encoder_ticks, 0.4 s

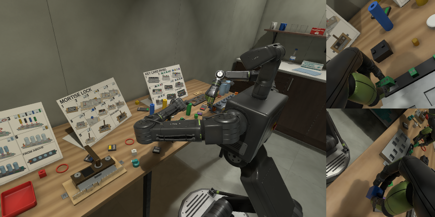R joints 107 74 -114 103 130 -72 -81, 377 -301 104, -1 1 -100, -17 99 1, 17, tips 15 30 124, 24 61 125, 6 61 125, -10 42 56, -22 42 51. L joints 74 39 -86 120 39 -85 83, 464 99 56, 1 -1 -100, -100 -1 -1, 2, tips 15 -35 123, 16 -58 125, 7 -45 63, -10 -43 56, -22 -42 51. Torso joints 363. Base. Camera -157 785 703, 59 -63 -50, -70 -71 7
3264,2889,747,3220,3529,1227,1128,17,15,30,124,24,61,125,6,61,125,-10,42,56,-22,42,51,2891,2488,1068,3416,2491,1078,2991,2,15,-35,123,16,-58,125,7,-45,63,-10,-43,56,-22,-42,51,363,0,0,2048

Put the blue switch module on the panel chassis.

3264,2889,747,3220,3528,1228,1127,2,16,50,117,22,51,122,6,52,122,-11,42,56,-22,42,50,2888,2487,1042,3418,2464,1085,3010,0,18,-54,116,19,-40,117,7,-45,62,-10,-43,56,-21,-41,51,363,0,0,2048
